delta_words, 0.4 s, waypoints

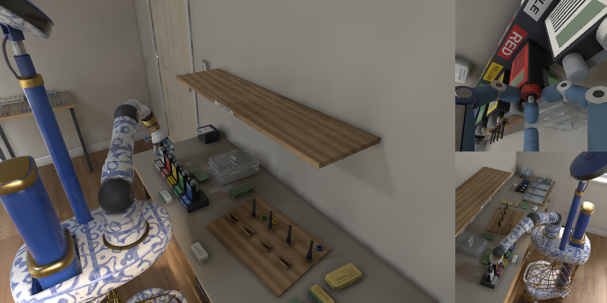R -326 781 1283, 41 90 -15, 74 -23 63, 18, tips 0 -22 132, 19 12 133, -6 4 131. Base. Camera 915, -1 51 86, 100 2 0

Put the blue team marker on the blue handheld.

R right 3 up 29 near 2 ccw 1 tipleft 1 open 23t500493500i505502500m483510501 B500500500
